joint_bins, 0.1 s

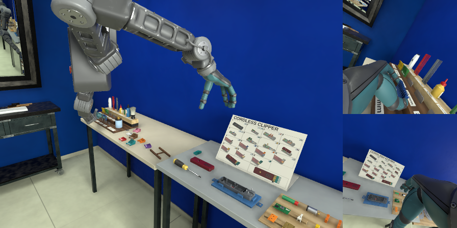R joints 38 126 -49 124 106 -34 8, 392 -509 1341, 0 0 -100, 100 0 0, 96, tips 15 -12 123, 21 106 124, 4 106 125, -13 107 122. L joints -18 0 73 65 -36 24 117, 114 739 936, 84 38 -39, 36 -93 -13, 27, tips 15 -18 124, 15 -77 125, 6 -44 63, -11 -42 56. Torso joints 618. Base. Camera -63 -1132 1534, 39 87 -30, 92 -40 3

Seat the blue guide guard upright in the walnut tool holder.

128 128 128 128 128 128 128 255 128 128 128 128 128 128 128 128 128 128 128 128 129 128 128 127 127 127 126 32 128 128 128 128 128 128 128 128 128 128 128 128 128 128 128 128
